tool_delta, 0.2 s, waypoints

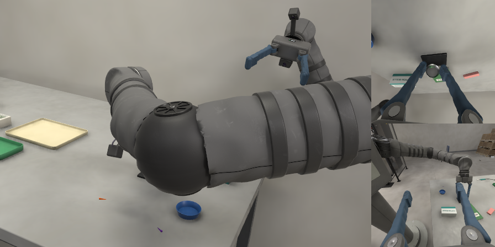R 236 154 833, -44 28 -86, -90 -11 42, 124. L -34 402 763, 25 88 42, -77 -8 64, 39. Camera 436, 3 35 94, 100 -9 0

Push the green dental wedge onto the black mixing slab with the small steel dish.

R500500500500500500500 L506499502499470488492
